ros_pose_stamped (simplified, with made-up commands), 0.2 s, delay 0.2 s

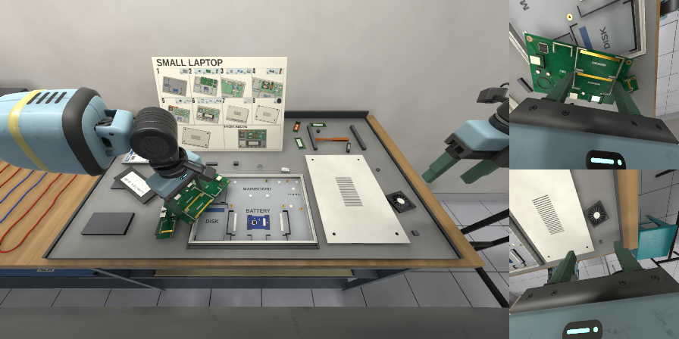R 429 -404 183, -1 -1 -100, -3 -100 1, 70. L 445 170 70, -1 0 -100, -85 53 1, 72. Base. Head 0 50. Camera 202 0 474, 64 0 -77, 0 -100 0
right_pose: {position: {x: 0.4288, y: -0.4040, z: 0.1832}, orientation: {x: 1.000, y: -0.017, z: -0.002, w: 0.003}}
right_gripper: {position: 0.0700}
left_pose: {position: {x: 0.4451, y: 0.1698, z: 0.0702}, orientation: {x: 0.483, y: -0.876, z: -0.002, w: 0.005}}
left_gripper: {position: 0.0717}
base: {forward: 0.0000, left: 0.0000, turn_left: 0.000}
head: {pan: 0.001, tilt: 0.872}

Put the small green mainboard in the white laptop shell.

right_pose: {position: {x: 0.4286, y: -0.4040, z: 0.1832}, orientation: {x: 1.000, y: -0.017, z: -0.002, w: 0.003}}
left_pose: {position: {x: 0.4813, y: 0.0724, z: 0.0699}, orientation: {x: 0.170, y: -0.985, z: 0.002, w: 0.001}}
left_gripper: {position: 0.0658}
base: {forward: -0.0001, left: 0.0000, turn_left: 0.000}
